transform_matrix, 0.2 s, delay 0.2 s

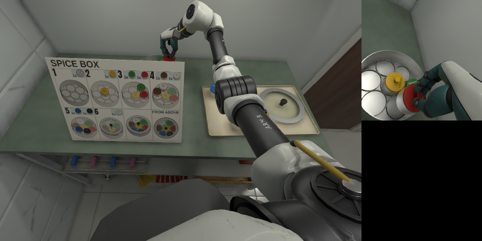R 705 -233 129, 5 4 -100, 83 56 7, 8, tips 16 34 124, 24 56 125, 6 58 126, -10 42 56, -22 42 51. Base. Camera 101 -30 591, 48 -22 -85, -37 -93 3
matrix: -0.558 0.828 0.053 0.705 0.830 0.557 0.040 -0.233 0.003 0.066 -0.998 0.129; gripper: 0.008; thumb: 0.016 0.034 0.124; index: 0.024 0.056 0.125; middle: 0.006 0.058 0.126; ring: -0.010 0.042 0.056; little: -0.022 0.042 0.051
base: 0.000 0.000 0.000

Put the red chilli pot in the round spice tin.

matrix: -0.556 0.829 0.059 0.705 0.831 0.555 0.040 -0.236 0.001 0.071 -0.997 0.116; gripper: 0.000; thumb: 0.016 0.046 0.120; index: 0.023 0.052 0.124; middle: 0.006 0.051 0.123; ring: -0.011 0.042 0.057; little: -0.021 0.041 0.051
